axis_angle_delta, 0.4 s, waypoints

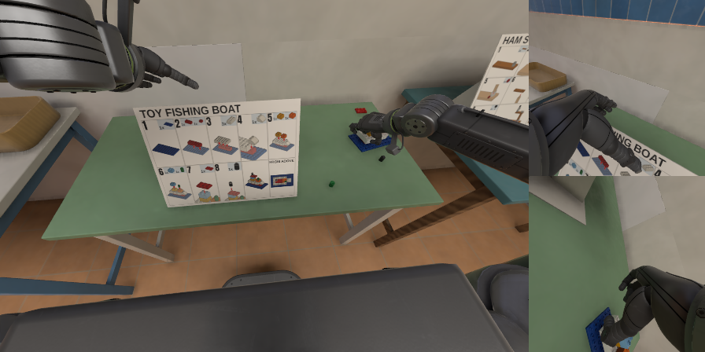R 521 -374 118, 24 -30 -92, 78 63 0, 31, tips 13 10 93, 13 70 95, 5 37 62, -9 34 55, -18 32 50. L 477 125 364, 53 -51 -67, -69 -73 1, 81, tips 13 10 103, 18 -89 104, 3 -89 105, -11 -90 102, -24 -88 86. Base. Camera 122 -7 535, 56 -5 -83, -10 -100 0

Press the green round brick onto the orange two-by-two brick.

right position: -7.3 7.7 -3.0; rotation: 0.03 0.03 1.00 20.2; gripper: 2.3; thumb: 0.0 0.4 -0.2; index: 0.1 -0.5 -0.4; middle: 0.0 -0.1 -0.1; ring: 0.0 0.0 0.0; little: 0.0 0.0 0.0
left position: 0.0 0.0 0.0; rotation: -0.51 -0.76 0.40 0.1
base: 0.0 0.0 0.0
